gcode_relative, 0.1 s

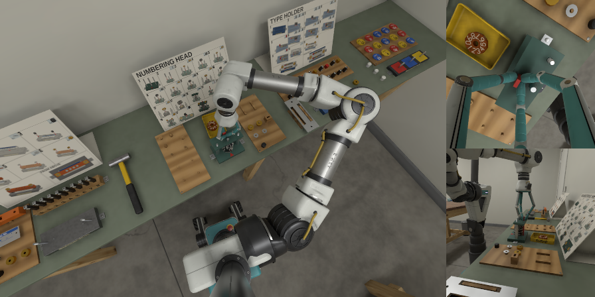R 468 -158 120, 2 1 -100, -99 -12 -2, 5, tips 0 -13 200, 6 3 199, -5 3 199. Camera 143 -27 867, 34 -12 -93, -35 -94 0

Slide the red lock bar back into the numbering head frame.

G91 G1 X0.0 Y0.0 Z0.0 A0.0 B0.0 C0.0 S7.2
M100 (index) 2.0 1.1 -0.1
M100 (middle) -0.3 1.4 -0.8
